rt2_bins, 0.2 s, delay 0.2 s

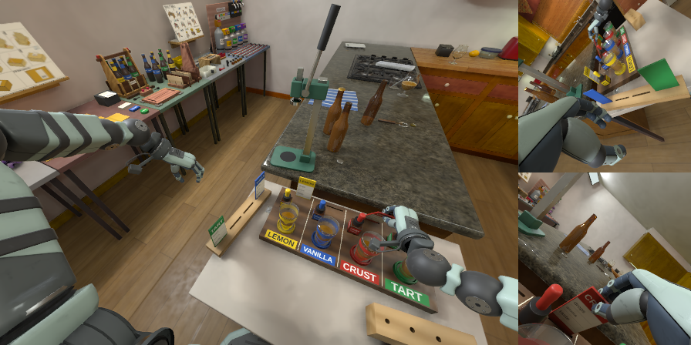R 519 -290 135, 55 3 -83, 82 -20 54, 0, tips 12 35 104, 20 45 105, 5 46 105, -8 36 47. L 488 329 188, -1 0 -100, -35 94 0, 37, tips 13 -15 104, 20 -64 105, 5 -64 105, -9 -34 55. Base. Camera 133 18 640, 68 16 -71, 22 -98 0

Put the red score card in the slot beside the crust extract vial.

0 141 123 130 133 156 127 255 128 128 128 128 128 128 128 128 128 128 128 128 128 128 128 128 128 128 138 128 128 128 128 128 128 128 128 128 128 128 128 128 128 128
